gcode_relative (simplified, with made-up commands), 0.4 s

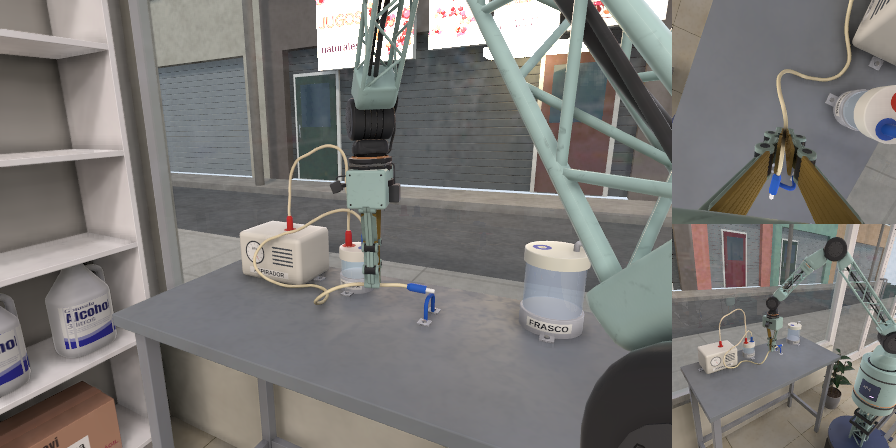R 505 -601 95, -2 1 -100, 27 -96 -1, 6. Base. Camera 136 188 435, 49 -84 -24, -87 -50 -3

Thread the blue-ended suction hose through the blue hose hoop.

G91 G1 X29.7 Y-14.4 Z-41.6 A-0.3 B-0.1 C0.5 S0.0
